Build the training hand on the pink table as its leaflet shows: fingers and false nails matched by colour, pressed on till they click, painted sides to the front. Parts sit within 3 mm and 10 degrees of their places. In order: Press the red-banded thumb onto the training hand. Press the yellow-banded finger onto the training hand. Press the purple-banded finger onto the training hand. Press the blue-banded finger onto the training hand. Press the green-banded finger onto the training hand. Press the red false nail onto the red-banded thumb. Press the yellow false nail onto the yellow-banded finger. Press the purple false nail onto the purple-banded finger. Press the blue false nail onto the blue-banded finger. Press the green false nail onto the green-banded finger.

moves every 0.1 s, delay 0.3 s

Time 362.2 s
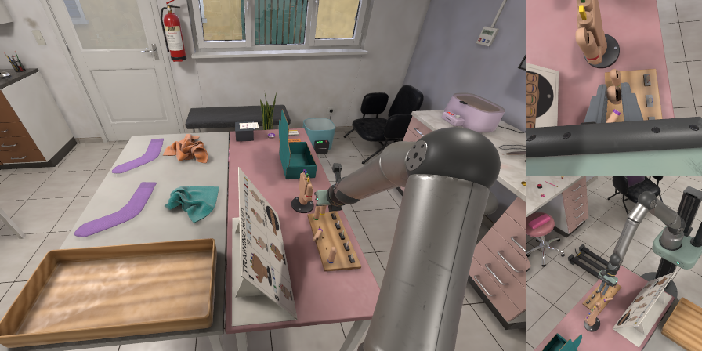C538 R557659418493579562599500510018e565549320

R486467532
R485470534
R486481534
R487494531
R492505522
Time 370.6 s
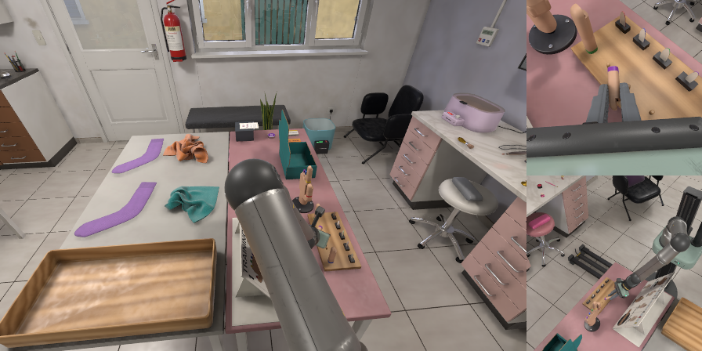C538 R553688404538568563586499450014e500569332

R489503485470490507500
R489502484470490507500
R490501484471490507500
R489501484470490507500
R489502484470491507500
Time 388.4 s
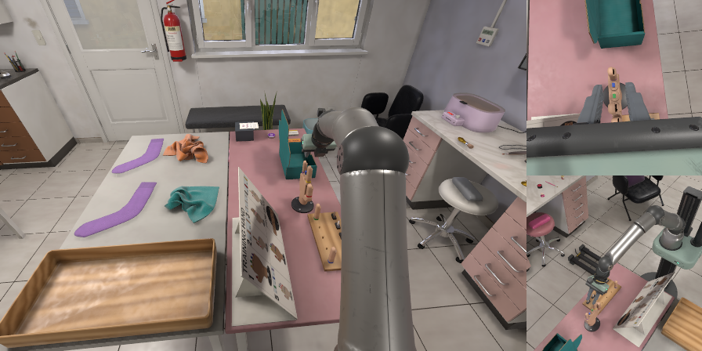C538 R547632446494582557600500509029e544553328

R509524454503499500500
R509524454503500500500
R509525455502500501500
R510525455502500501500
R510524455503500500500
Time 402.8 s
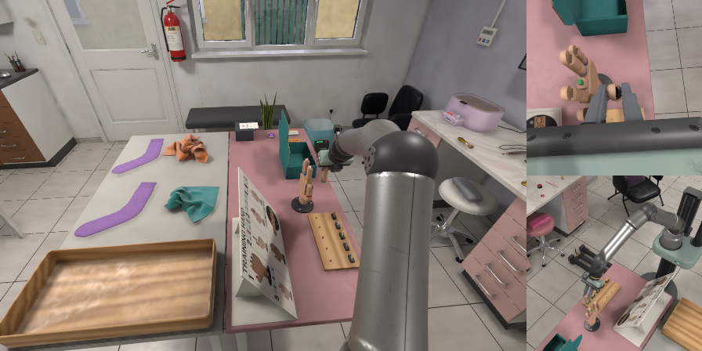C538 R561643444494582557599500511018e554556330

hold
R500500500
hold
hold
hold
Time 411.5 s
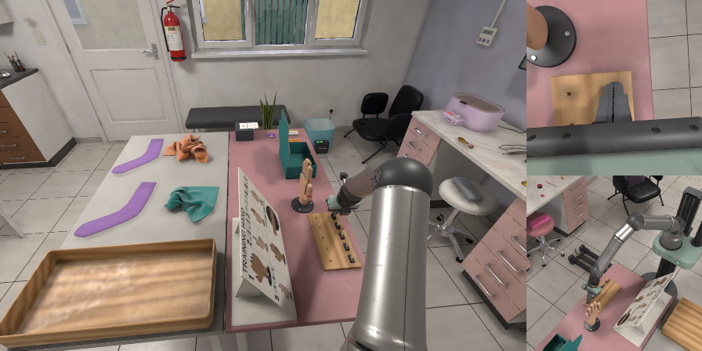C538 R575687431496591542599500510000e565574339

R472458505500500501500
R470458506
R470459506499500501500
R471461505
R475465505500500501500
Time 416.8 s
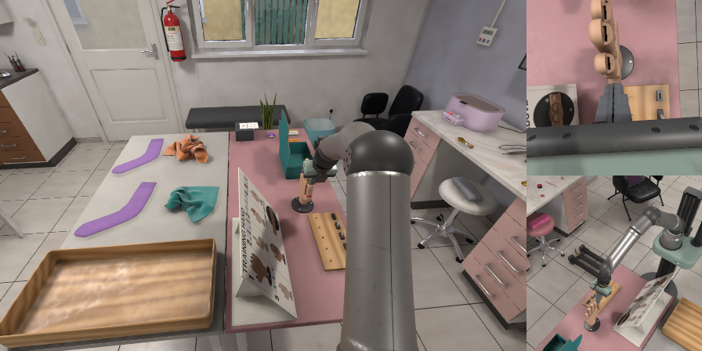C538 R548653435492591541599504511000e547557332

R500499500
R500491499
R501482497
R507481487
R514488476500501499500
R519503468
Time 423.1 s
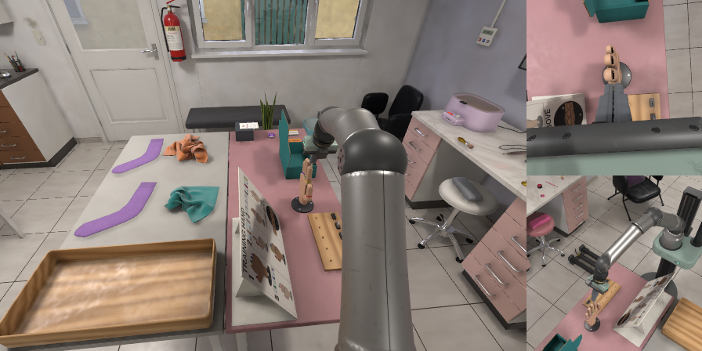C538 R548634443493591542599503510000e544557332

R499503500
R500504500
R500504500
R500503500
R500503500
R500503500
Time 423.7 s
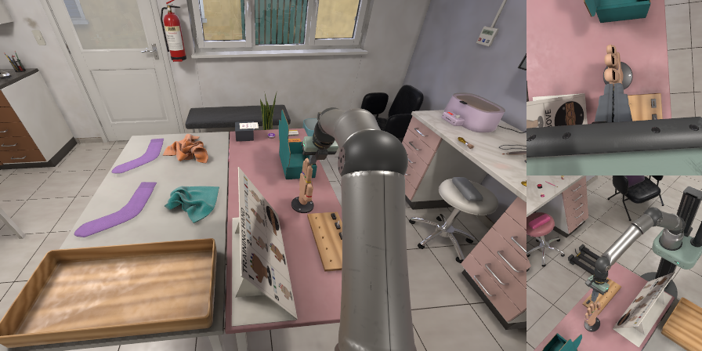C538 R547635443493591542599503510000e545557332

R500503500
R500502500
hold
hold
hold
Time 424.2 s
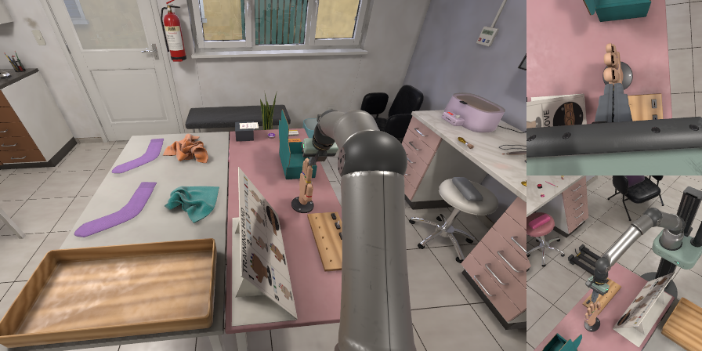C538 R547637443493591542599503510000e545558332

R500502500
R500504500
R500505500
R500506499
R500508500
R500511500
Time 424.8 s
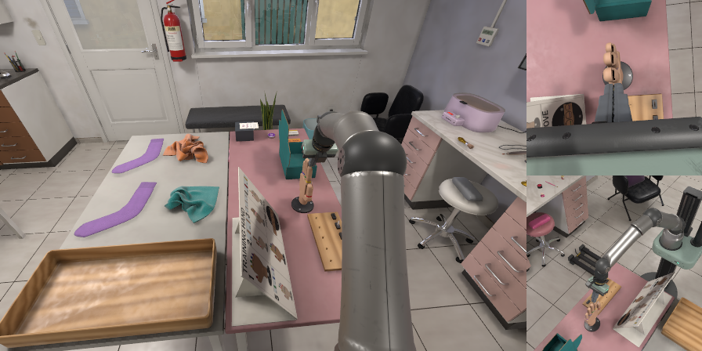C538 R547638443493590542599503510000e545558333

R500513500
R500515500
hold
hold
R500513500
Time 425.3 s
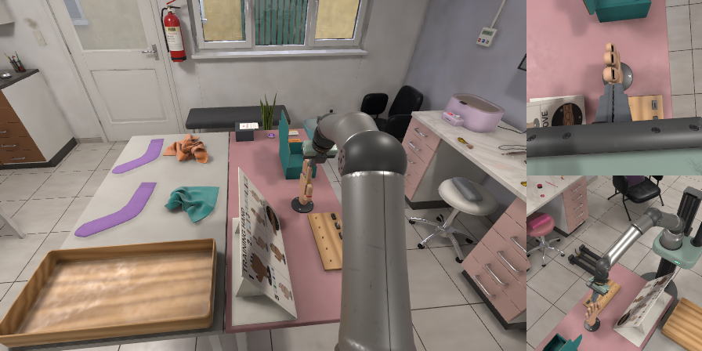C538 R547638444493590543599503510000e545558333

R500511500
R500508500
R500506500
R500503500
R500501500
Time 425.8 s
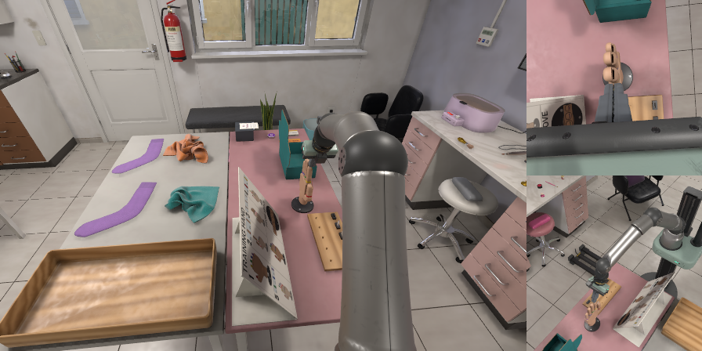C538 R547638444492590543599503510000e545557333

R500498500
hold
hold
R500498500500500500513
hold
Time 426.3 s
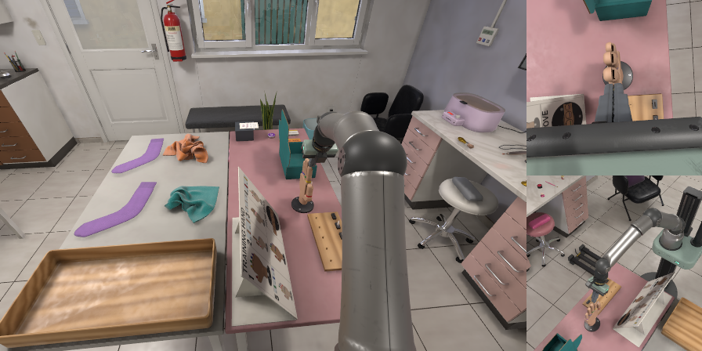C538 R547638443493591542599503510000e545558332

hold
hold
R501495498
R503486495
R509489486
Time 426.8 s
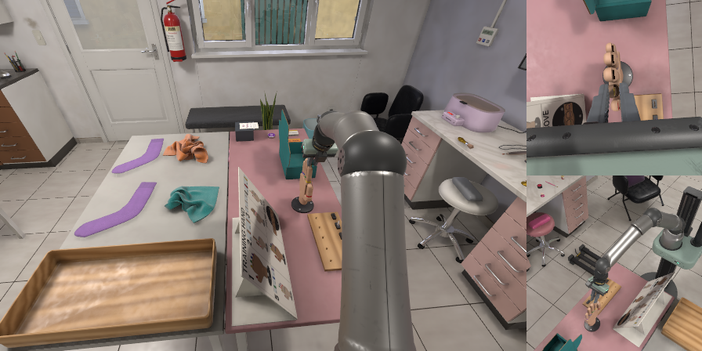C538 R547637443493591542599503510013e545558333

R517505473
R523518463499500499500
R524524460
R524526460499500499500
R526526459
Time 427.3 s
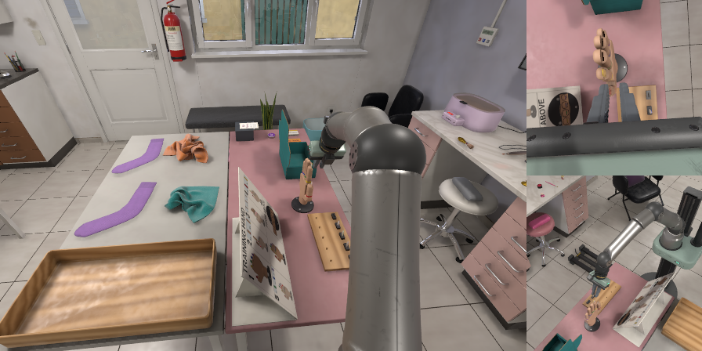C538 R553636434493591542599503510013e547552327

R525526460499500499505
R525527459
R524528461499500499500
R523529463
R519532469
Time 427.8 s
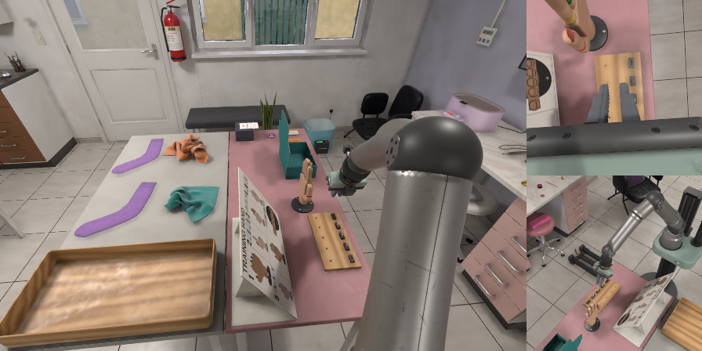C538 R567651412495591540600501510018e555544317

R514536477499500500500
R509538485
R505538491499500499500
R503533495
R501526498
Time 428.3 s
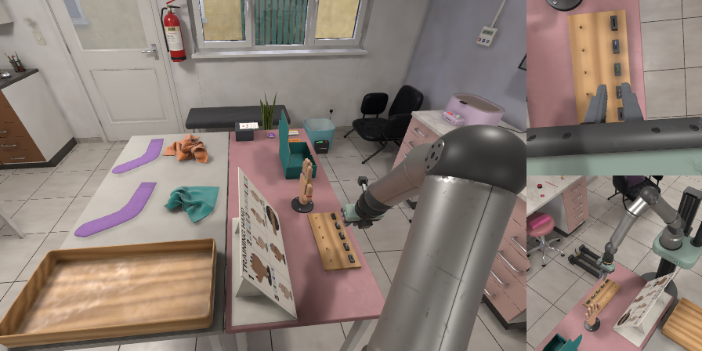C538 R577669395495592539599501510018e567545313

R500516500
R500507500
hold
R500500500
hold
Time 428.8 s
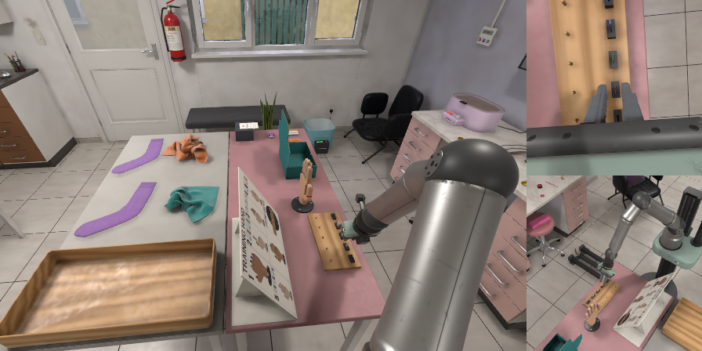C538 R578683393496592539599500510018e573554320

R500503501
R500509501
R500513502
R499513502
R500509502
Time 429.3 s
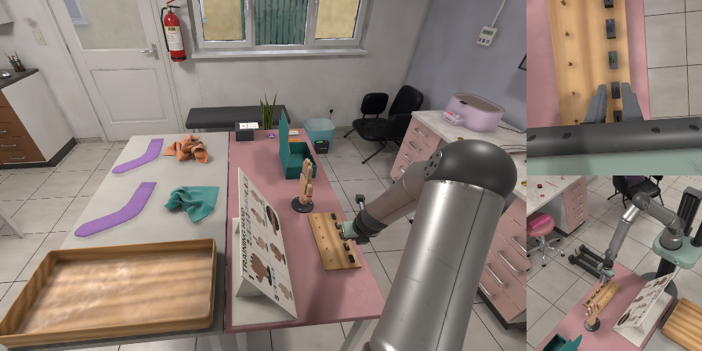C538 R578684394496592539600500510018e573554320

R500504501
R500501500
R500500500500500500482
hold
R500500500
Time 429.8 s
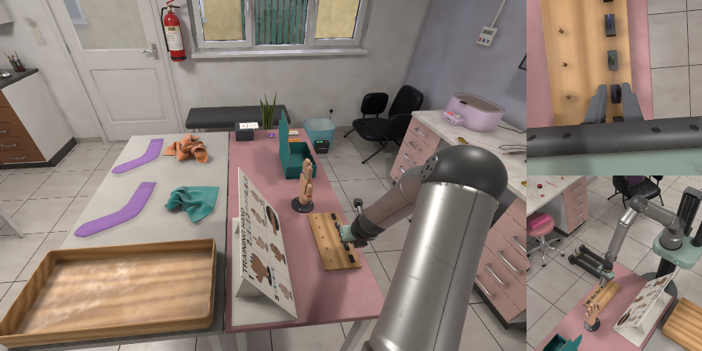C538 R578689394496592539599500510018e575558323

hold
hold
hold
R500491500
R499481502
R496474511
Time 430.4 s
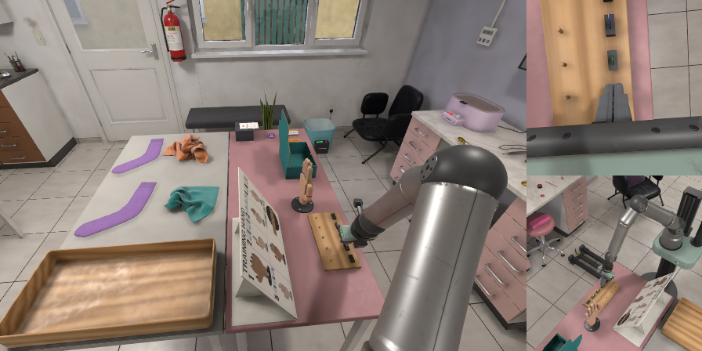C538 R578689395496592539600500510000e575558323

R492472522
R488472532500500501500
R487471538
R486472541
R485472541
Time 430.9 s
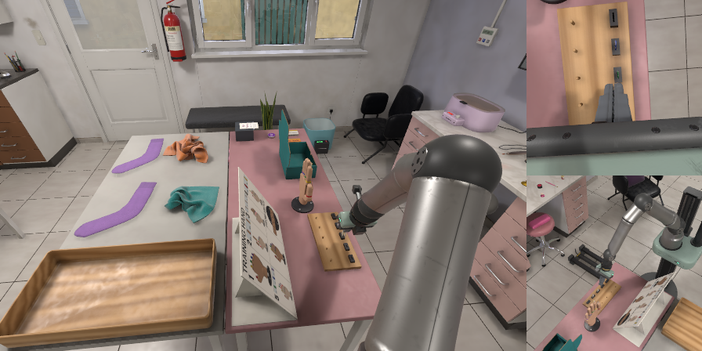C538 R576677401496592539600500510000e569553322

R485472540
R486471541500500501500
R485471541
R486472540e483515516
R485471541
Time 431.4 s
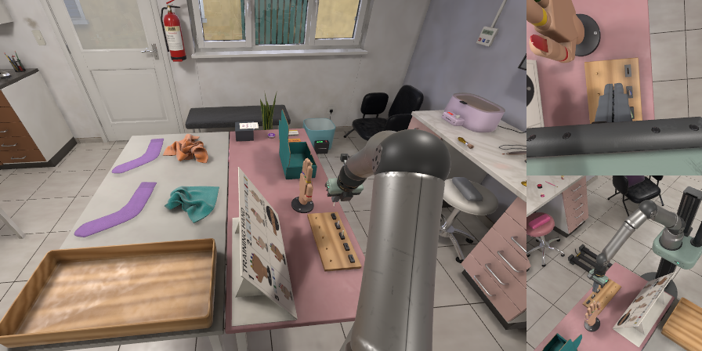C538 R567661424495592539599501510000e557554328

R485471541
R486472541500500501500
R484474540
R478484535
R473493528
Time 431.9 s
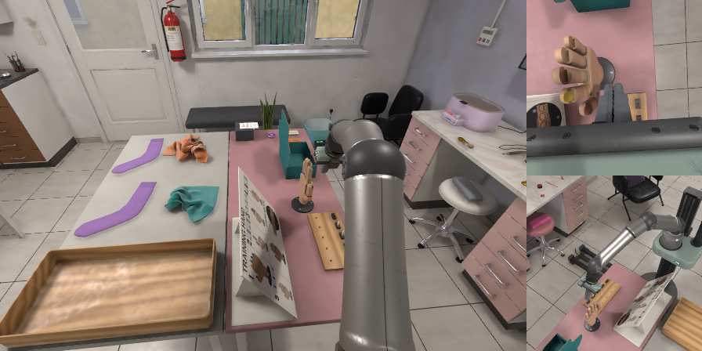C538 R560646444495592538599502510000e549564337

R476500519
R483504510
R491502504501500501500
hold
hold
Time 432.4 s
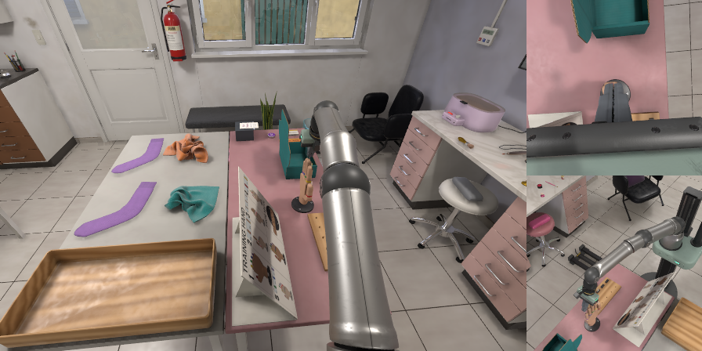C538 R548639461494592538599503510000e544585348

hold
R500501500
R500503500
R499504501499500500500
R499504501
R500505500
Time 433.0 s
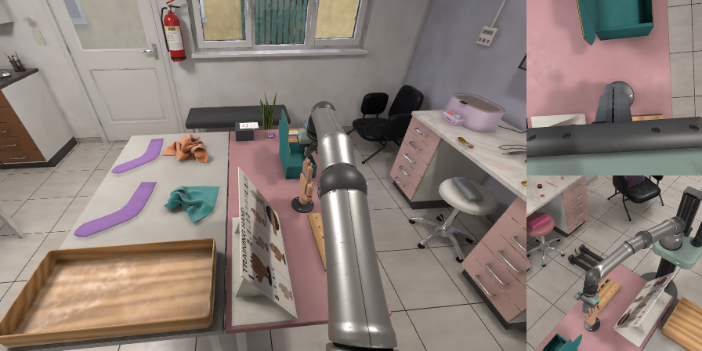C538 R546639462493592539599503510000e543586349

R500503500
R500503500
R500504500
R500503500
hold
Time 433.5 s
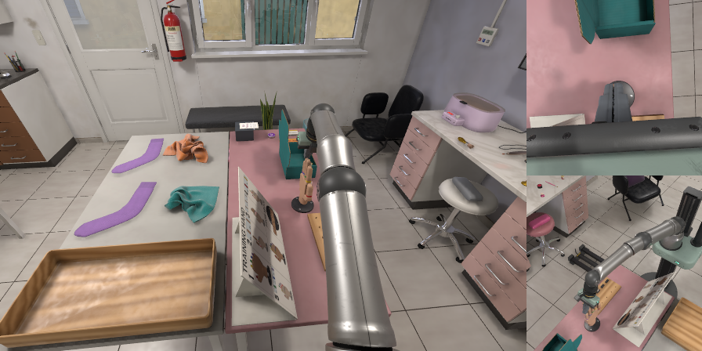C538 R545641462493592538599503510000e543588350

hold
hold
R500501500
R500503500
R500504500
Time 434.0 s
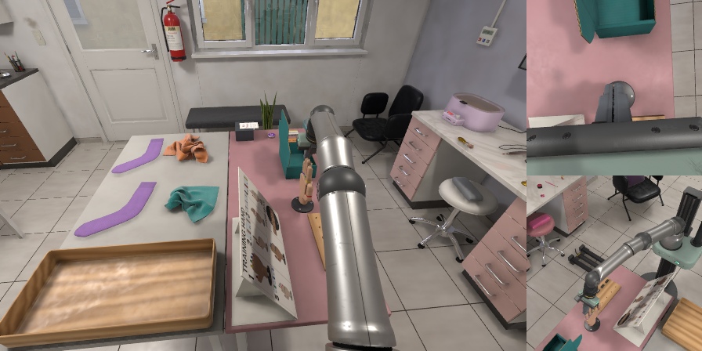C538 R545643462493592538599503510000e543588350

R500505500
R500507500
R500510500
R500512500
R500514500
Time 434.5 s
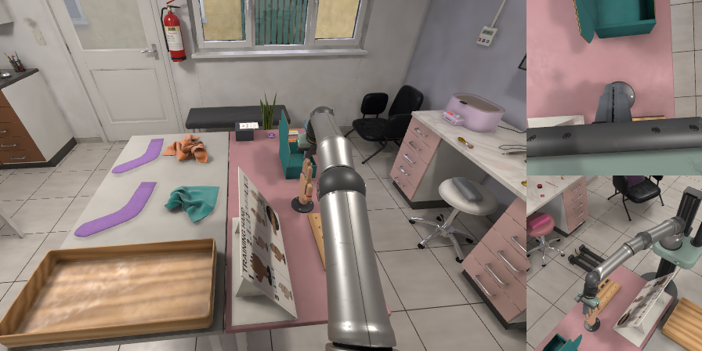C538 R545644462493592538599503510000e543588350

R500516501
R500517501
hold
R500516501
R500513501
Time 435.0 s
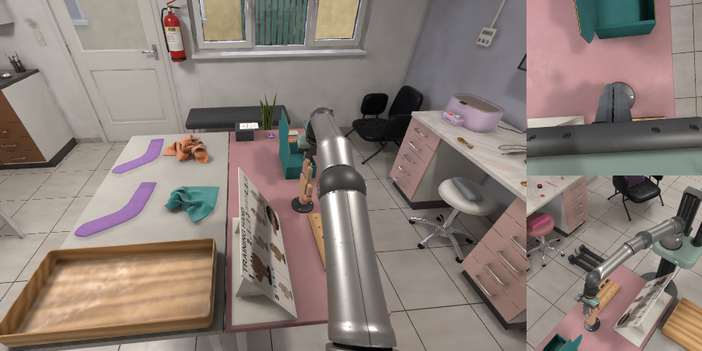C538 R545644463493592539599503510000e543587350

R500511500
R500508500
R500506500
R500504500
R500501500
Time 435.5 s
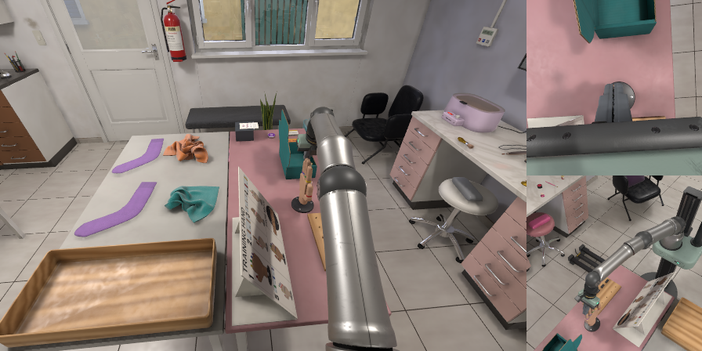C538 R545644462493592539599503510000e543587350

R500499500
R500498500
hold
hold
R500498500500500500513
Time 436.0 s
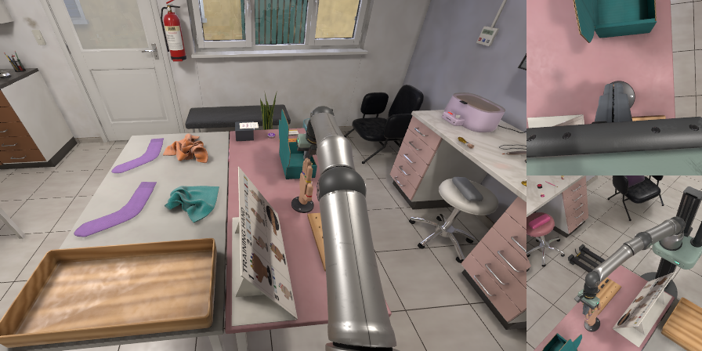C538 R545644462493592538599503510000e543587350

hold
hold
hold
R501497500
R501488500
R507481497
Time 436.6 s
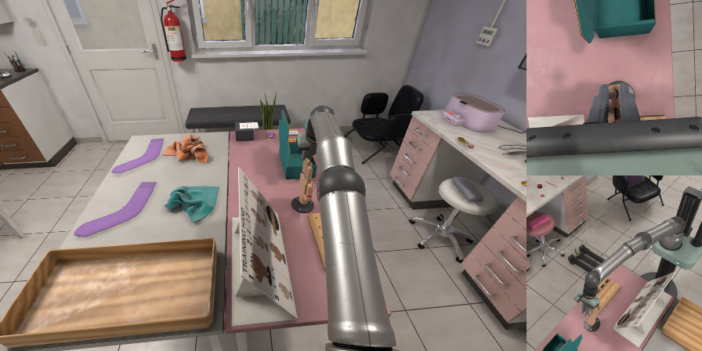C538 R545643462493592538599503510013e543588350

R520480492501500499500
R529488485
R526506478
R520523472501500500500
R517531469
